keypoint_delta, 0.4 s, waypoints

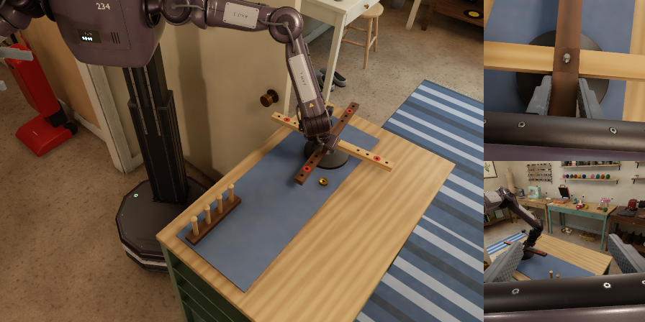R -499 495 713, 99 7 -9, -9 -5 -99, 110. L 302 998 979, 33 80 49, 83 0 -56, 31. Base. Camera 1087, 0 74 67, 100 0 0

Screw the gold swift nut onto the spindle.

R500500500499500500499500500 L499500500511500494492500506 B500500500
